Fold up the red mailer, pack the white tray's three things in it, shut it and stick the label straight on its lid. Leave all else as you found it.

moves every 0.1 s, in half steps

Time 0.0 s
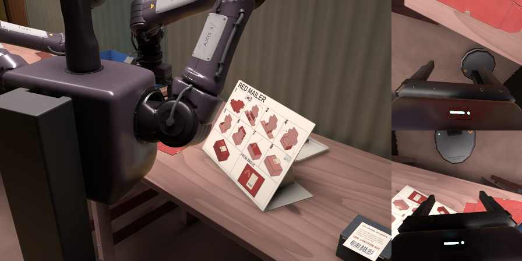C527 R472609502500600500409500542110e525519446 L395652560500600500591500458110e342553517

R501500497 L501498497
R501494497 L501494497
R501482497e499484503 L501482497e503482503
R500468496e500468504 L501466497e503466503
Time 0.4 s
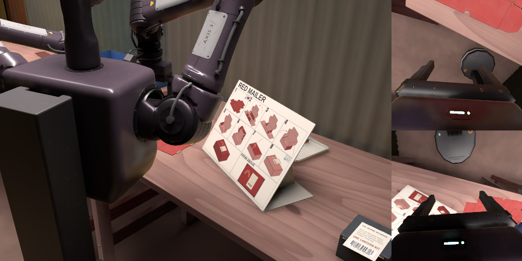C527 R472606503500600500409500542110e525517446 L395649560500600500591500458110e342552517

R500456496e499458503 L500454496e503458501
R502448495e497456497 L500446496e502456499
R501452497e497458499 L501450497e503456501
R501460497e497460503 L501458497e503458503
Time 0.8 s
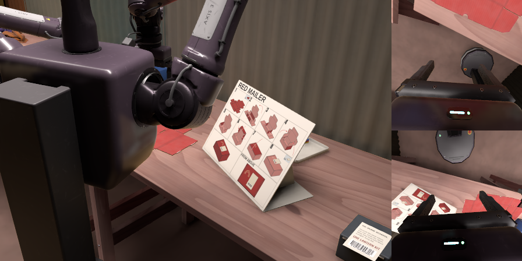C527 R472596502500600500409500542110e525508445 L395638560500600500591500458110e342542516

R501460497e498460505 L501460497e503458503
R501458497e499460503 L499458498e503458503
R501460497e499460503 L501460497e503460503
R500462496e500462504 L500462496e503460503
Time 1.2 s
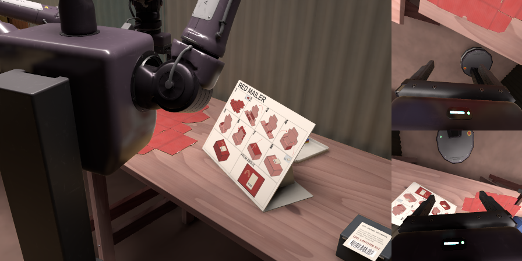C527 R472587503500600500409500542110e525499445 L395630560500600500591500458110e342533516

R502464495e500462504 L500462496e503462503
R502472495e500464509 L501470497e503464507
R501486497e500476509 L501484497e503476507
hold
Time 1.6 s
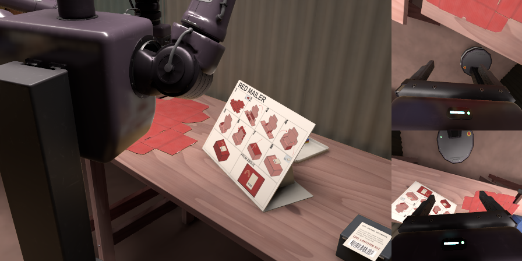C527 R472583502500600500409500542110e525492446 L395625560500600500591500458110e342526517

hold
hold
hold
hold
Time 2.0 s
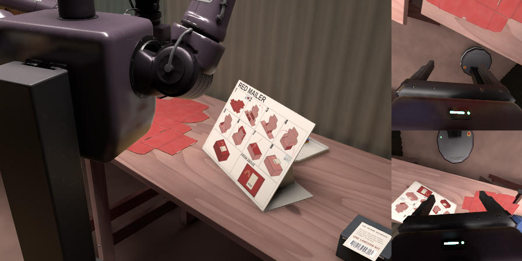C527 R472583502500600500409500542110e525492446 L395625560500600500591500458110e342526517

B501503499
B504508497
B507515494
B510523492
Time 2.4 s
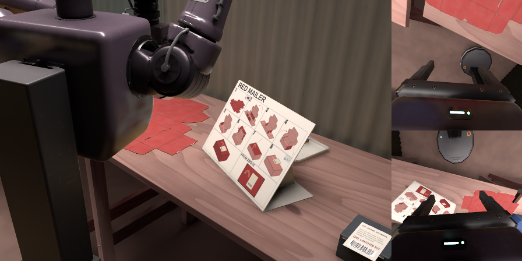C527 R471583504500600500410500543110e523492448 L395624563500600500590500457110e341526520

B513529489
B516535487
B519540485
B521545483
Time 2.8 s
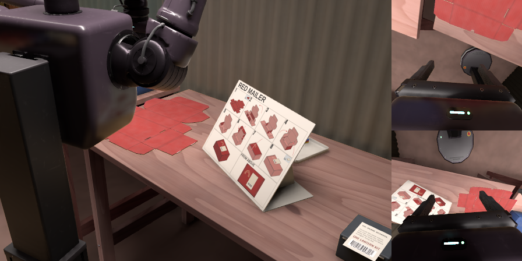C527 R462583516500600500411500546110e513492458 L389625578500600500589500454110e334526537

B522548482
B524551481
B525553479
B526555478
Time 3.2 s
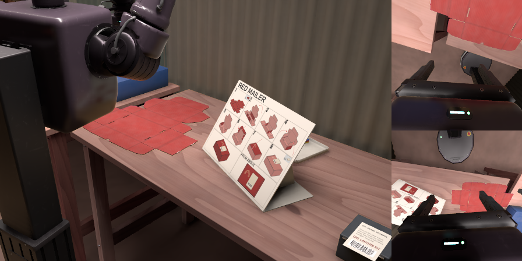C527 R450583536500600500415500552110e498492472 L381625603500600500585500448110e324526562

R501498497 B526556479
B526556479
B526555479
B525553480
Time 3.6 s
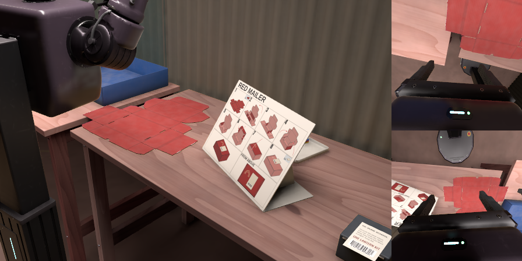C527 R439583556500600500418500558110e483492489 L374625627500600500582500442110e316526590

B523550481
B521547482
B520543484
B518538486
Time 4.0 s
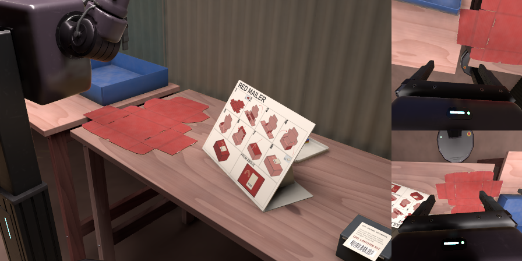C527 R431583573500600500422500562110e472492504 L370625648500600500579500438110e310526615

B515532488
B512526490
B509519492
B506513495
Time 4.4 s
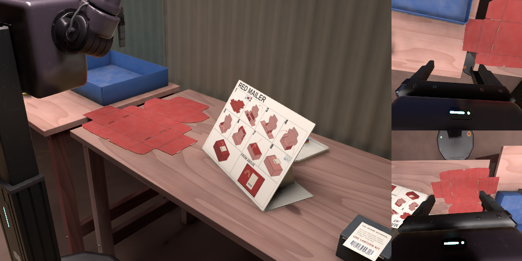C527 R428583583500600500423500564110e466492513 L369625658500600500577500436110e307526629

hold
hold
hold
hold
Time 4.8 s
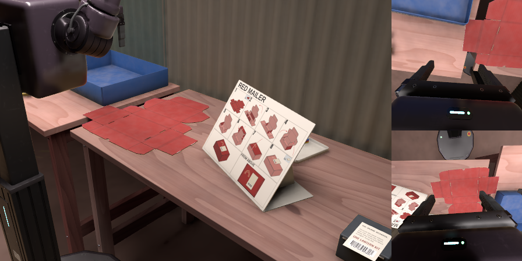C527 R428582582500600500423500564110e465492514 L369624658500600500577500436110e307526630

hold
hold
R502512505500518500500 L471530480500504500460
R510526507500540500500 L445556454500508500460
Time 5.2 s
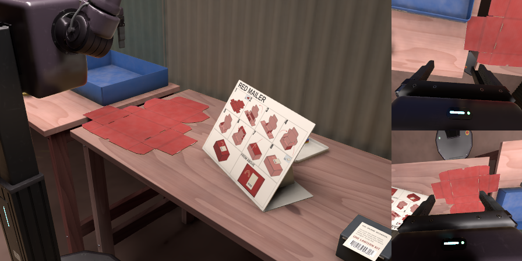C527 R429585584500600499430500572110e465492516 L365629656500600499575500434110e304528630

R514540511500562500500 L438566444502510499460
R516550517502578499500 L441566445502510499500e456530474
R520556520502586499500 L441568445500510500460e482484475
R522556521500588500500 L437568447499510503460e493470479
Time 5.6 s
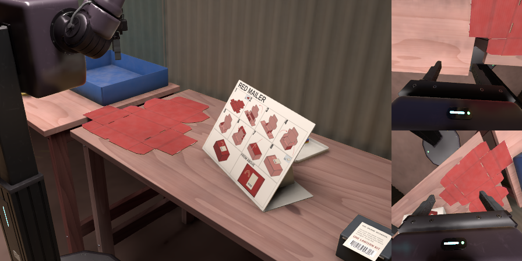C527 R432596588500600500483500598110e470498525 L352645645501600500570500429067e294535624

R523556523500586500500 L437568447501510502460
R519556522502586499500 L442566449500510500460
R518556521502586499500 L465558454500518500460
R518556521500586500500e517538543 L494548466500528500469
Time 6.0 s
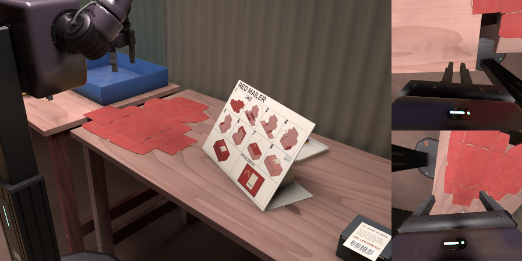C527 R436609594500600499547501588110e475507535 L343659635500600500561500420010e294532623

R519556522500586500500 L526530480500534500500
R519556522502586499500 L550514493500536500500
R520556522502586499500 L564506500500536500500
R520554522502588499500 L564502502501536502500
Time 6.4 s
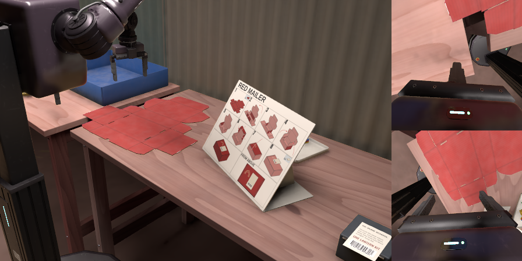C527 R441622600500600499591500541110e479517543 L354662634500600500537500407000e291550626

R518554521502588499500 L563500503501534502500
R518554521500586500500 L561500504500534500500e523644497
R517552519500580500500 L560500502500534500500e542600512
R517550519502576499500 L560500502502534499500e551558526
